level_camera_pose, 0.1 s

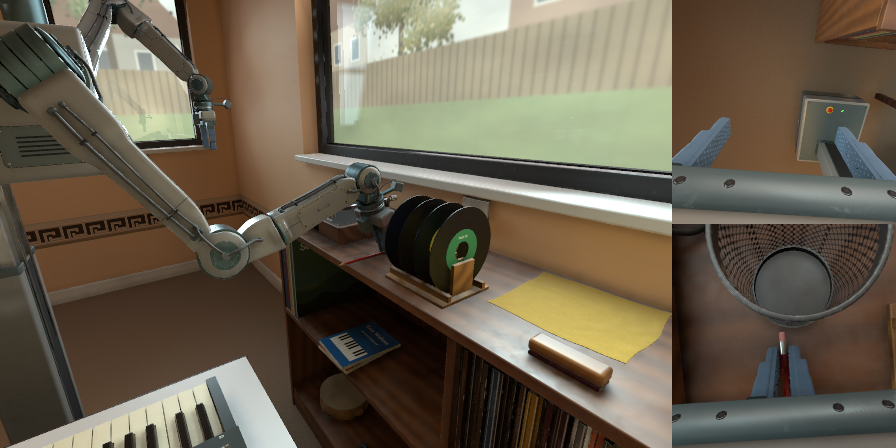R 120 340 858, 29 94 18, 52 0 -85, 10. L -473 89 1308, 0 100 0, 53 0 -85, 110. Camera 355, -1 30 95, 100 3 0
R530585465529594518552500415010 L382522577500600500553500415110

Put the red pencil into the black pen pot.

R530585464529594518552500415007
